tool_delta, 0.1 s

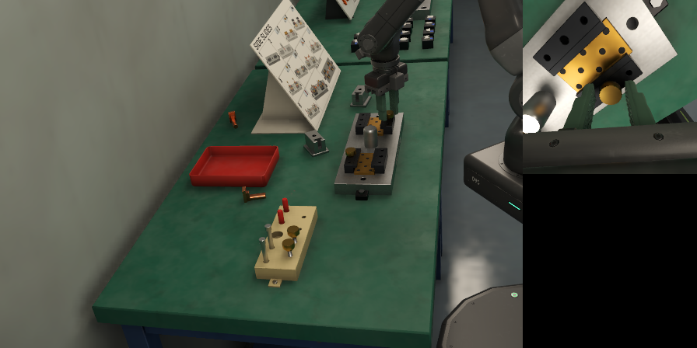R 214 757 1513, 0 100 0, 78 0 63, 33. Base. Camera 830, -8 51 86, 99 15 0

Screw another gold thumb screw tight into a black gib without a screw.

R500500499500500488467
